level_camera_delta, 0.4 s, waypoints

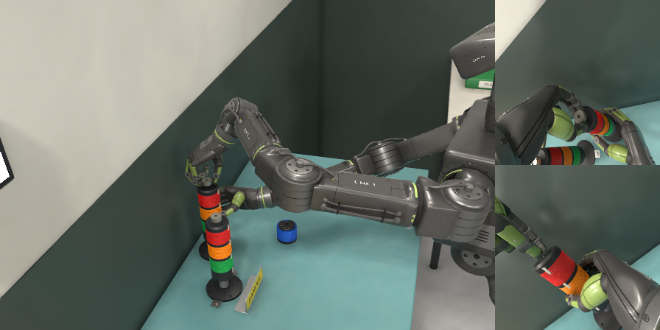R -153 860 1149, -77 20 -60, -61 0 79, 50, tips 15 15 124, 20 79 125, 4 80 126, -13 79 122, -28 88 110. L -154 755 1148, 0 100 -1, 100 0 -2, 19, tips 16 -29 124, 23 -63 125, 6 -63 124, -10 -40 65, -21 -40 58. Base. Camera 1798, -3 53 85, 100 6 0

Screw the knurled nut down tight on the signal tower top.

R500500500500500500485t502540487i500478495m500487497r501495500l500501500 L499500500500587499484t501473491i498514496m500512496r500500496l501499496 B500500500
